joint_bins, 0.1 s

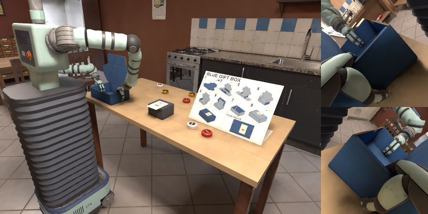R joints 80 49 -125 93 9 23 42, 386 -137 30, 0 14 -99, -2 99 14, 30, tips 13 18 104, 18 61 105, 4 61 105. L joints 22 35 -35 93 100 -74 -43, 382 111 21, 0 -16 -99, -1 99 -16, 26, tips 13 -20 105, 17 -58 106, 3 -59 105. Torso joints 327. Base. Camera -391 -1217 545, 68 61 -41, 67 -74 1

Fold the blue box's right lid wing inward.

126 130 130 130 129 127 127 119 128 123 128 127 133 128 128 133 128 128 129 128 131 129 127 131 102 128 132 128 128 125 128 129 124 129 128 128 128 128
